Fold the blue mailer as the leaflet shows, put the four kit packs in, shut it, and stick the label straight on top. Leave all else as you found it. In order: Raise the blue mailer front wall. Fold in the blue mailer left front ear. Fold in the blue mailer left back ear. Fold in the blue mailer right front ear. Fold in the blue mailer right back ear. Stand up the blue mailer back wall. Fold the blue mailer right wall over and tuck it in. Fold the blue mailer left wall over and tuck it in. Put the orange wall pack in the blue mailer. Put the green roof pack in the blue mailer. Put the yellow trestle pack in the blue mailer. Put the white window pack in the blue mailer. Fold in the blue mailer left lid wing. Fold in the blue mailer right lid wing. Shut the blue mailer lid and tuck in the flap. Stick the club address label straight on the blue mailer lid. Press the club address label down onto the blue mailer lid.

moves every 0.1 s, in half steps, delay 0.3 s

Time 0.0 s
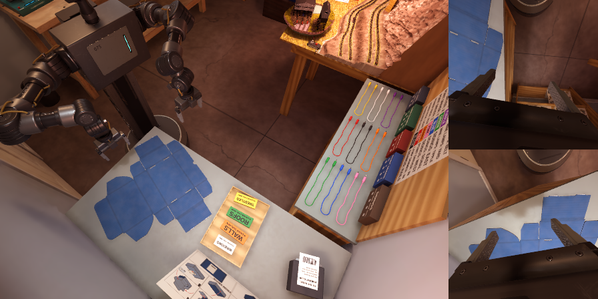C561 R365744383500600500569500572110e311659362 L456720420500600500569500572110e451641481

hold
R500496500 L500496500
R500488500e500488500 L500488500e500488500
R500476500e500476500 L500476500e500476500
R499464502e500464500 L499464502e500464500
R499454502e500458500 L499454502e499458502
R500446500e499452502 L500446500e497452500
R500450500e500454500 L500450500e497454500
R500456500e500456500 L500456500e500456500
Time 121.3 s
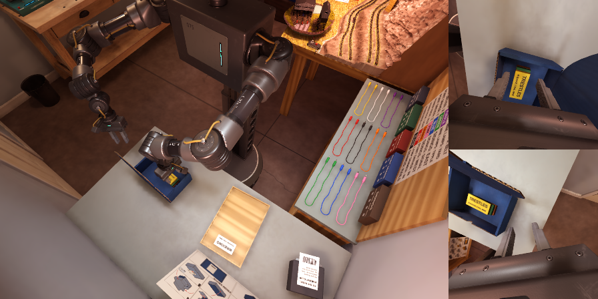C561 R376729387509595471401511504036e351653463 L439743346500600500440499420056e490648328

L587506411500494500500e590486469
L581508403501494498500
L573510397
L569512396500496500500
L567514394500494500500
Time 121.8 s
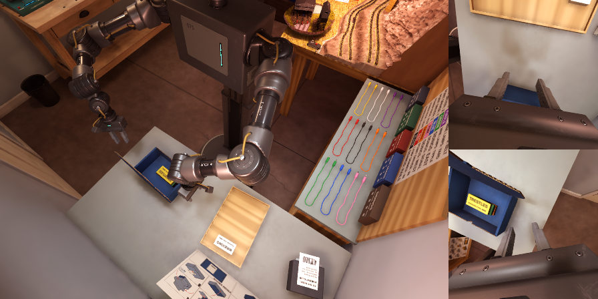C561 R376729387509595471401511504036e351653463 L464744325500600500444500417056e516646316

L569514393500494500500
L564512395499494502500
L566512396497494500500e517502499
L561512402498496499500e499504502
L539508436
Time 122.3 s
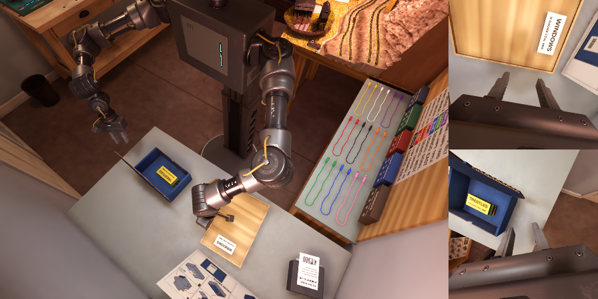C561 R376729387509595471401511504036e351653463 L482747298500600501448501415056e531645313

hold
L500500500
hold
L500498500499498502500
hold
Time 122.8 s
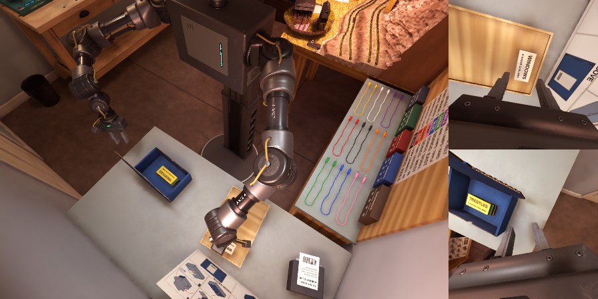C561 R376729386509595471401511504036e351653463 L494750279500600501450501413056e532646313

L500512500
L498536499
L498554496
L498558496
L500552497
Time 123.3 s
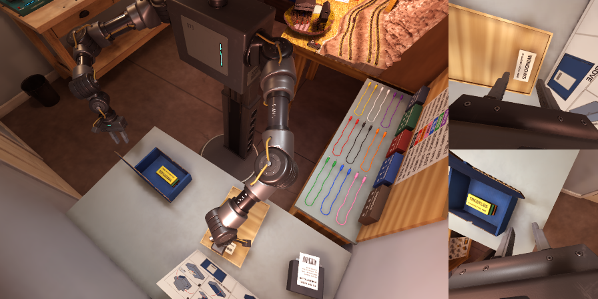C561 R376729387509595471401511504036e351653463 L494750279500600500451500413056e533647313

L501544498
L501534498
L500528500
L497518500500500500483
hold
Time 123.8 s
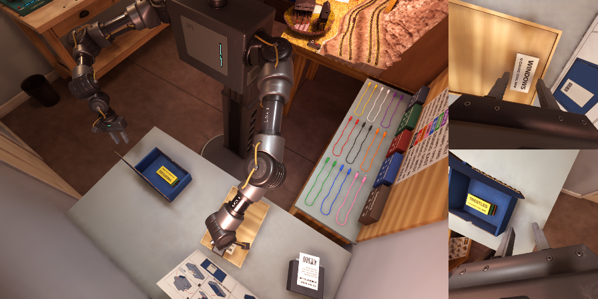C561 R376729386509595471401511504036e351653463 L494764278500600500451500413056e526657316

hold
hold
hold
hold
L500488500500500500493
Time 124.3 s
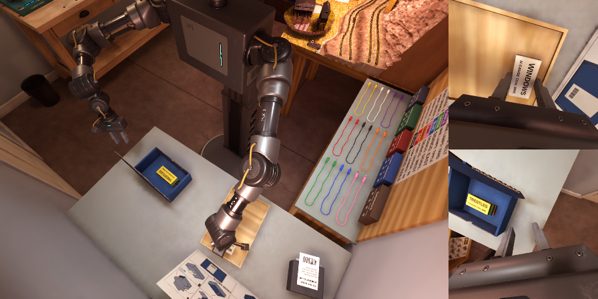C561 R376729386509595471401511504036e351653463 L494768278500600500451500413046e524661318

L500468500500500500504
L490440512500502500500
L473416535500504500500
L454416563500506500500e526432482
L441436589500508500500e509450489
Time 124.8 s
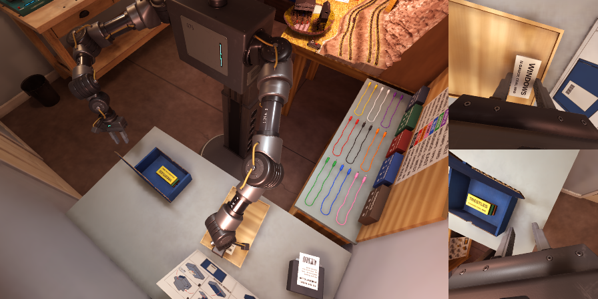C561 R376729386509595471401511504036e351653463 L494764278500600500451500413045e526658317

L437460607501508498500e490472497
L435472613501508498500e476486500
L433478614501508498500e462492504
L432480613503508500500e454498508
L430482609502508501500e440500512
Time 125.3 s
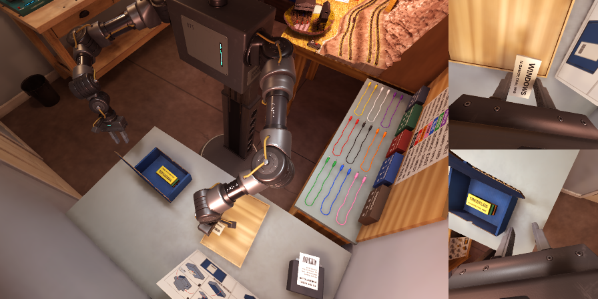C561 R376729387509595471401511504036e351653463 L481747298500600499446499416045e530645313

L424486606500508500500
L413492602500508500500
L406500593501508498500
L400506588501508498500
L400506583e396512553
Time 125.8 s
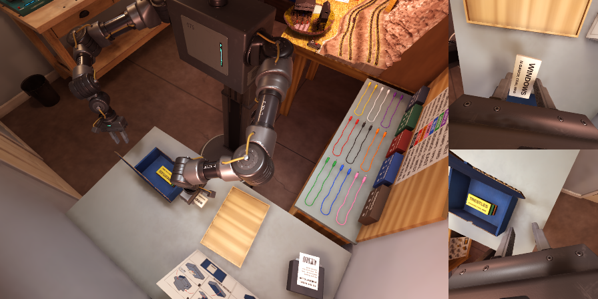C561 R376729387509595471401511504036e351653463 L462743326500600499440499420045e517644316

L401508581e397510562
L400508583e400512570
L420506566e424514561
L458502533e461504533
L491500508
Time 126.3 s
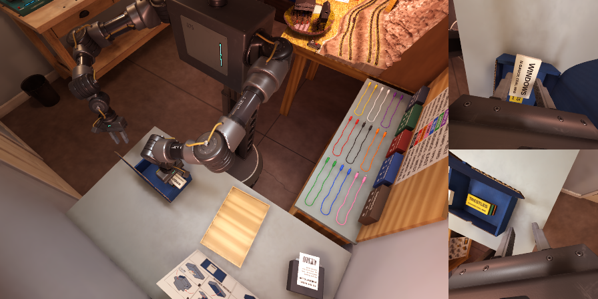C561 R376729386509595471401511504036e351653463 L436744348501600500437501423045e490648328

hold
hold
hold
L481514513
L466532524
